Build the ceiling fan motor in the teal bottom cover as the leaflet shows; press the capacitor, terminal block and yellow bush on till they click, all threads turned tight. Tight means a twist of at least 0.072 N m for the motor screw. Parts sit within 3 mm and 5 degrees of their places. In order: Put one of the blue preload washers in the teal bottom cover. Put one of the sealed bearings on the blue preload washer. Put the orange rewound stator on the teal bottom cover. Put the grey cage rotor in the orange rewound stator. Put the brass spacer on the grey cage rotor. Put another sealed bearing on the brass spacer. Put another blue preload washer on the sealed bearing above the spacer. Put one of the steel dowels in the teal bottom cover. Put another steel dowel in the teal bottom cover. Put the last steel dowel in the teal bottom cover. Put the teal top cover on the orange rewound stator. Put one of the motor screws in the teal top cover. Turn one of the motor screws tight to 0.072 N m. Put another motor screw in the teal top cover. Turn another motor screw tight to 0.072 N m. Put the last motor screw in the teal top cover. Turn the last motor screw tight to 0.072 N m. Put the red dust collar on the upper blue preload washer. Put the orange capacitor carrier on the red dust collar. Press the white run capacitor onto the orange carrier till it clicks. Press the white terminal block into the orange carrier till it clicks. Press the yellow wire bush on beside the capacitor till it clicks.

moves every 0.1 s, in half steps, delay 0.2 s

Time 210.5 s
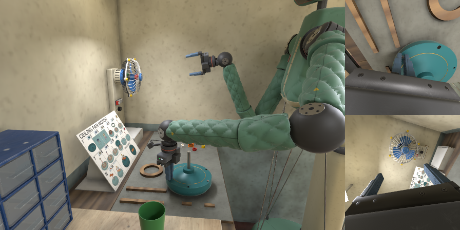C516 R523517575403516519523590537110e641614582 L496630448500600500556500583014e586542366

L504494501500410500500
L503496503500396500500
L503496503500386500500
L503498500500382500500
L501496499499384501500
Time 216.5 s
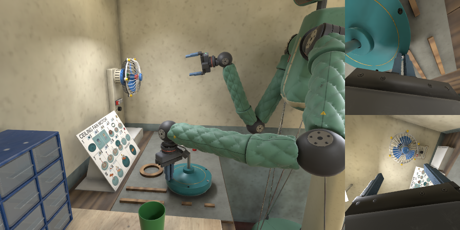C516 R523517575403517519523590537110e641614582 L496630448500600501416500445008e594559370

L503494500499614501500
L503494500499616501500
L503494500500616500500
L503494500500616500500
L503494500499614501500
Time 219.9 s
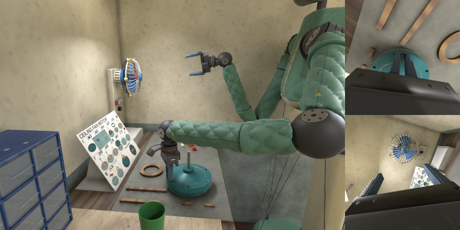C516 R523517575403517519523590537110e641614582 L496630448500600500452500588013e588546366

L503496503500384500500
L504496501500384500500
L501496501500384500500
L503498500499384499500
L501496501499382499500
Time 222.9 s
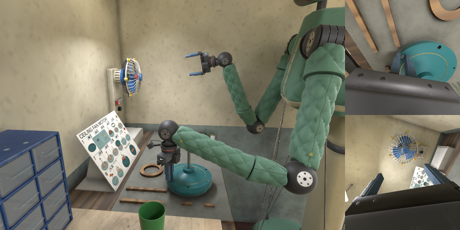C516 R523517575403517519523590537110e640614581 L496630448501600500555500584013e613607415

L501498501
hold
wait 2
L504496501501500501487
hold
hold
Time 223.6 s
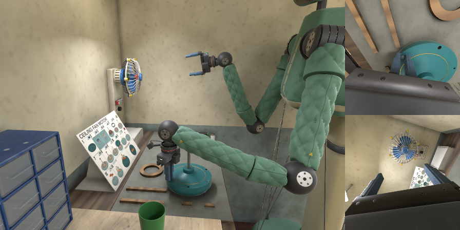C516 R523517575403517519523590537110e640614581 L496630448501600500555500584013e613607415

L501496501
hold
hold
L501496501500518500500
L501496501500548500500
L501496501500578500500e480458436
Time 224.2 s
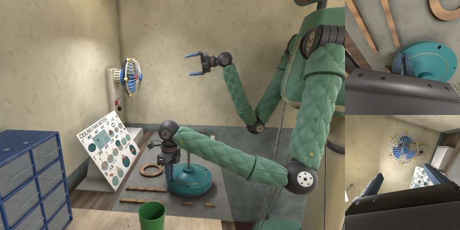C516 R523517575403517519523590537110e640614581 L496630448500600500558500581008e614607414

L501496501499600501500
L501496501499612501500
L501496501500614500500
L501496501500616500500e468432428
L501496501500616500500
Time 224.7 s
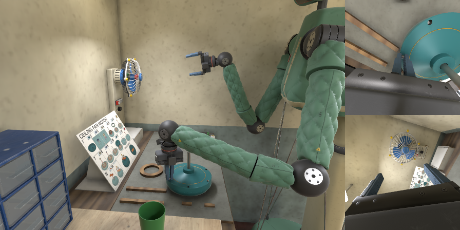C516 R523517575403516519523590537110e641614581 L496630448500600500599500510008e609594396

L501496501500616500500
L503496503499616501500
L503496503501616501500
L503496503501616501500
L503496503500614500500
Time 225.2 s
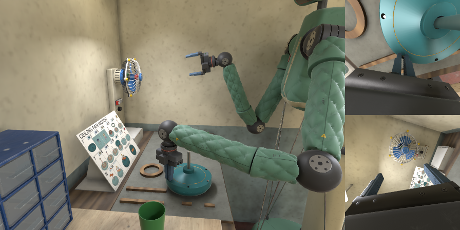C516 R523517575403516519523590537110e641614582 L496630448500600500559500420008e602577380

L503496503499616501500
L503496503500614500500
L503496500500616500500
L503496500500616500500
L503496500500614500500
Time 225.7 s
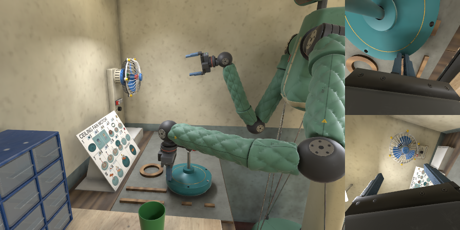C516 R523517575403516519523590537110e641614582 L496630448500600500463500407008e596564373

L503496500500616500500
L503494500500616500500
L503494500499614501500
L503494500499614501500
L503494500500614500500
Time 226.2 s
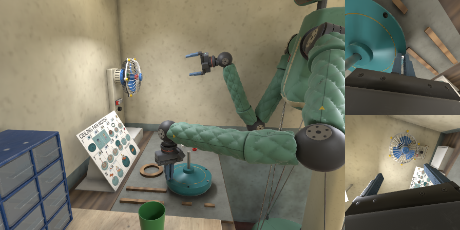C516 R523517575403517519523590537110e641614582 L496630448500600500401500484008e592554369

L501494501500614500500
L501494501500616500500
L501494501501616501500
L500494500501614501500
L500494500499614501500
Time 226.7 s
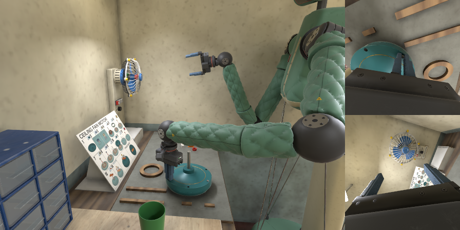C516 R523517575403516519523590537110e641614582 L496630448501600500434500575008e589547367

L500494500499616501500
L501494501501614501500
L501494501501608501500
L501494501501596501500
L501494501500568500500
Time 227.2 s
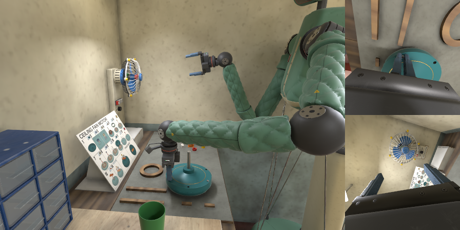C516 R523517575403517519523590537110e641614582 L496630448501600500528500596008e586542366

L501494501500534500500
hold
hold
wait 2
L501494501500500503510
L501494501500500503506
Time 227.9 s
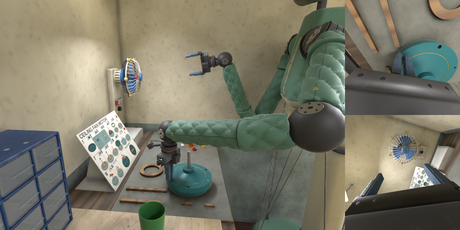C516 R523517575403517519523590537110e641614582 L496630448501600500556500583008e585541366

hold
hold
hold
hold
L503496500500482500500
L501496501500452500500
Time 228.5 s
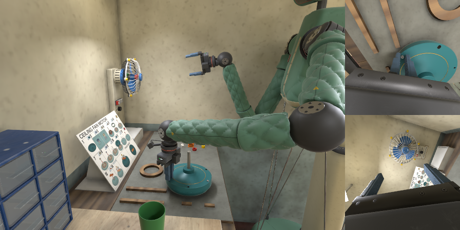C516 R523517575403517519523590537110e641614582 L496630448500600500556500583014e585541365

L503496503500422500500
L504498501500400500500
L504498501500388500500
L501498501500384500500
L501496501500384500500
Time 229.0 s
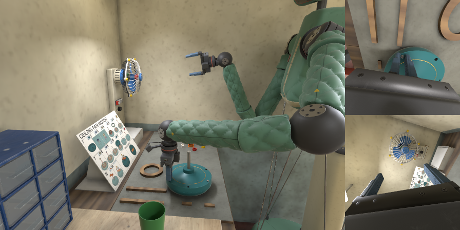C516 R523517575403517519523590537110e641614582 L496630448500600500501500600014e587544366

L503496500500384500500
L503496500500384500500
L503496503500384500500
L503496503500386500500
L501496501499388499500
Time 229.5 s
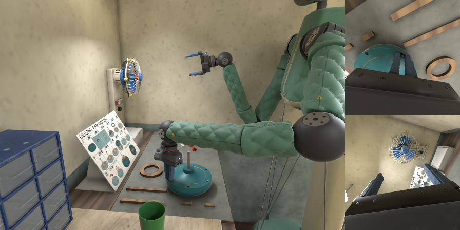C516 R523517575403517519523590537110e641614582 L496630448500600501415500552014e590549367

L503498500499386499500
L503498500500386500500
L503496500500386500500
L501496501500386500500
L503496503500384500500
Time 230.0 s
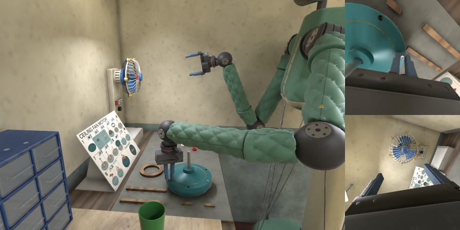C516 R523517575403517519523590537110e641614582 L496630448500600500410500456014e593557369

L503496503499384501500
L503496500500386500500
L501498501500384500500
L503498500500386500500
L504496501499384499500
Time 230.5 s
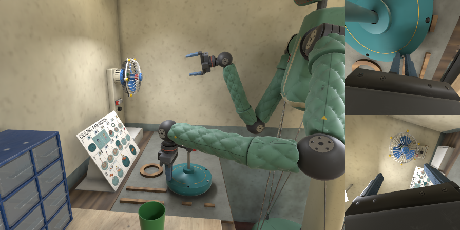C516 R523517575403517519523590537110e641614582 L496630448500600501490501400014e598567374

L504496501500386500500
L501496501500384500500
L503498500497386500500
L501496501497386500500
L503498503500386500500
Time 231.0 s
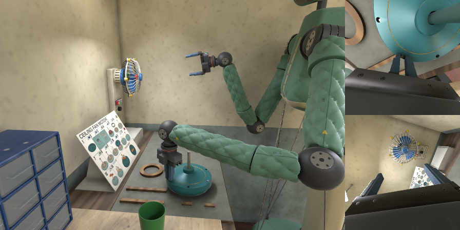C516 R523517575403517519523590537110e641614582 L496630448500600500580500440014e604581383

L501498501500386500500
L503498500499384501500
L504496501497386500500
L503496503499392499500
L501496504500404500500
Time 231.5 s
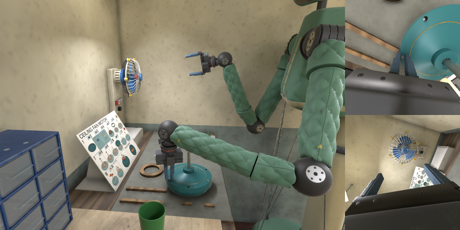C516 R523517575403517519523590537110e641614582 L496630448500600500596500527014e610595397

L501496501499434501500e501530552
L503498500497468500500
L501496499
hold
hold
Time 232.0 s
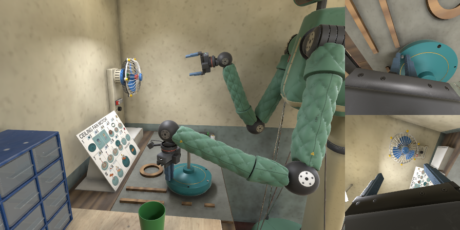C516 R523517575403517519523590537110e640614581 L496630448501600500556500583014e613605412

L503496503500500500487
hold
hold
hold
L503496500501518501500
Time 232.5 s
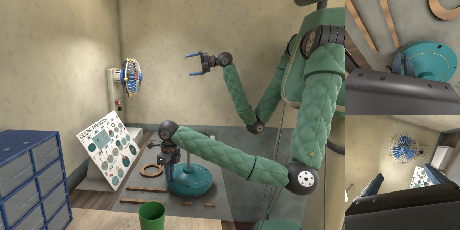C516 R523517575403517519523590537110e640614581 L496630448501600500556500583008e613605412

L501496501501548501500
L503496500499578501500
L501496501499600501500e473442423
L501496501500612500500
L503496500500616500500
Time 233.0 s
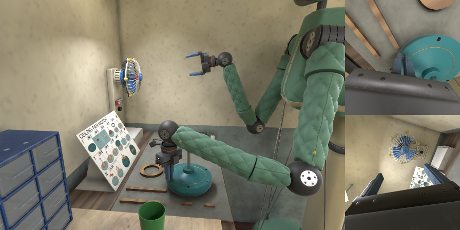C516 R523517575403516519523590537110e640614581 L496630448500600500583500555008e611599402

L501496501499616501500
L501496501499618501500
L501496501500616500500
L501496501500614500500
L501496501500616500500
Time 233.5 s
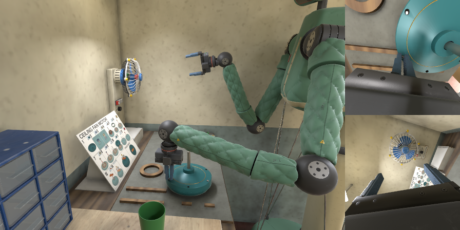C516 R523517575403516519523590537110e641614582 L496630448500600500594500467008e606585387

L501494501500618500500
L501494501500614500500
L501494501500614503500
L501494501500614503500
L501494501500614500500
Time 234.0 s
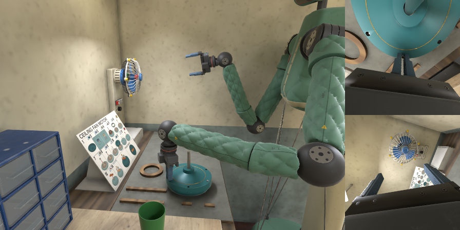C516 R523517575403517519523590537110e641614582 L496630448500600500521500402008e599571376

L501494501500614500500
L501494501500618500500
L501494501501616501500
L501494501501614501500
L501494501499616501500
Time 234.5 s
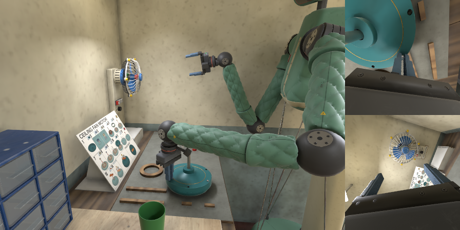C516 R523517575403516519523590537110e641614582 L496630448500600500428501431008e594559370

L501494501499616501500
L501494501501616501500
L501494501501616501500
L501494501500616503500
L501494501499614501500
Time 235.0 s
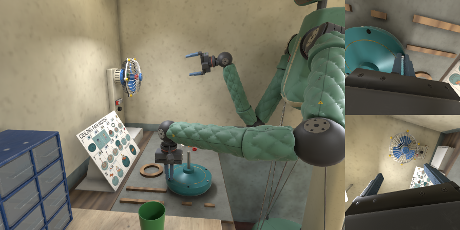C516 R523517575403517519523590537110e641614582 L496630448501600500403501525008e590551368

L501494501500614500500
L501494501500614500500
L501494501501616501500
L501494501501614501500
L501494501501606501500
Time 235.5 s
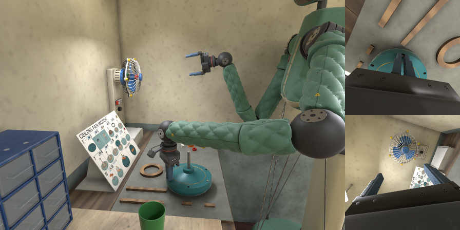C516 R523517575403517519523590537110e641614582 L496630448501600500481500598008e587544366

L501494501501596501500
L501494501501568501500
L501494501499534501500
L501494501499510501500
hold
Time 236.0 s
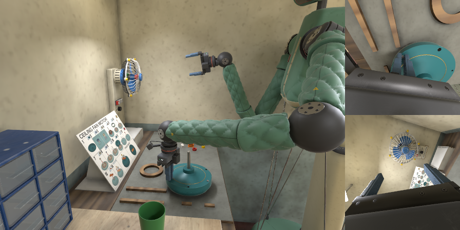C516 R523517575403516519523590537110e641614582 L496630448501600500556500583008e585541366

hold
L501494501500498500510
L501494501500498500505
hold
hold
hold
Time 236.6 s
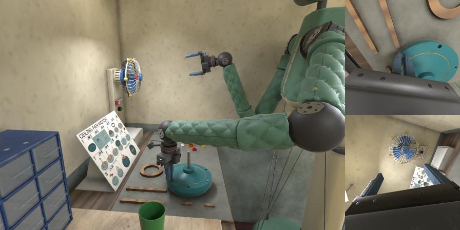C516 R523517575403517519523590537110e641614582 L496630448501600499557500582018e585541366

hold
L503496500501482501500
L503496500500452500500
L503496500500422500500
L503496503500402500500
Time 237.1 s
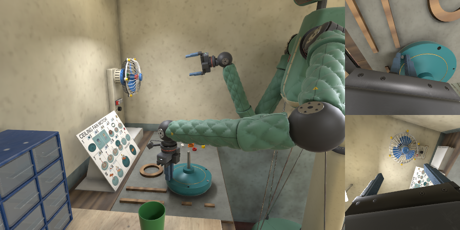C516 R523517575403517519523590537110e641614582 L496630448500600500550500587013e585541366

L503496503500388500500
L503496503500384500500
L501496501500384500500
L503498500499384499500
L503496500497384500500
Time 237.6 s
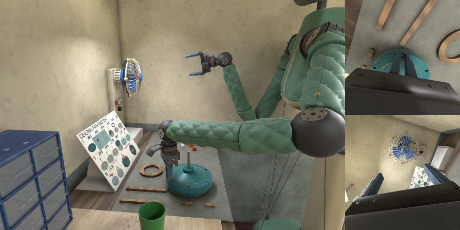C516 R523517575403517519523590537110e641614582 L496630449501600501454500589013e588546366

L503496500499384501500
L503496503500384500500
L503498500500386500500
L501496501500384500500
L503496500500386500500
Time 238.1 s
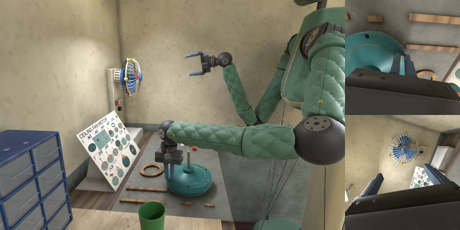C516 R523517575403517519523590537110e641614582 L496630448500600501400500506013e591552368

L503496503500386500500
L504498501500386500500
L504498501499384499500
L501498501499386499500
L501496501500386500500
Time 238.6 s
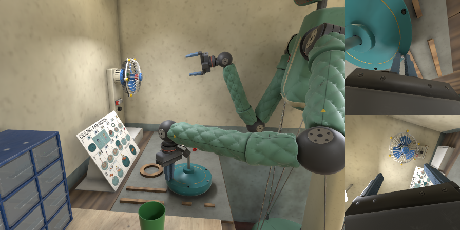C516 R523517575403517519523590537110e641614582 L496630448500600501443500418013e595560371

L501496501499384501500
L503496500499388501500
L504496501500386500500
L504498501500386500500
L501496501500384500500
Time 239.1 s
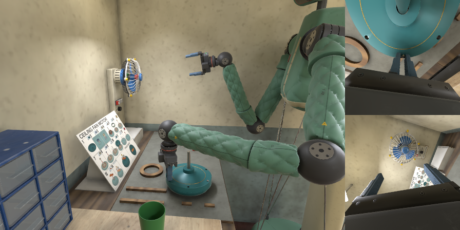C516 R523517575403517519523590537110e641614582 L496630448500600500539500408013e600571376

L501498501500388500500
L501496501500386500500
L504498501499384499500
L504498501499384499500
L501496501497386500500
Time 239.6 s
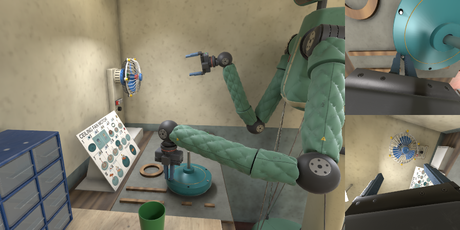C516 R523517575403517519523590537110e641614582 L496630448500600500599500485013e607587388

L501496501499388501500e513560577
L503498503499390501500
L504498501499406499500
L504496501499434499500e499530554
L501496501499468501500
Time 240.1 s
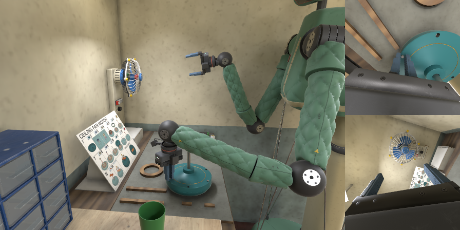C516 R523517575403517519523590537110e640614581 L496630448501600500569499573013e612602407

hold
hold
hold
L503496500500500500487
hold
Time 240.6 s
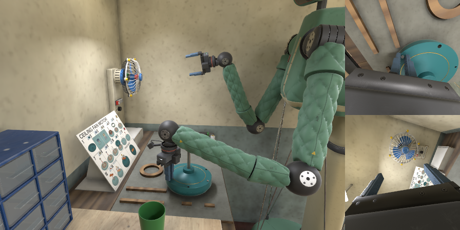C516 R523517575403517519523590537110e640614581 L496630448500600500558500582013e613604410

hold
hold
L501496501
hold
L501496501500516500500
L501496501500546500500
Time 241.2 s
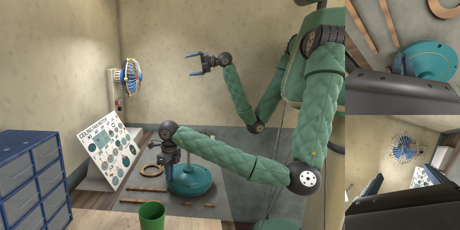C516 R523517575403517519523590537110e640614581 L496630448500600500558500582008e613604410

L501496501500578500500
L501496501499600501500e474444428
L501496501499610501500
L501496501500612500500
L501496501500614500500e468434436
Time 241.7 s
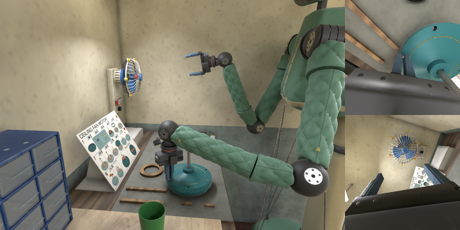C516 R523517575403516519523590537110e641614581 L496630448500600500596500528008e609594396

L501496501500616500500
L501496501500614500500
L503496503501612501500
L503494503501616501500
L503494503500614500500
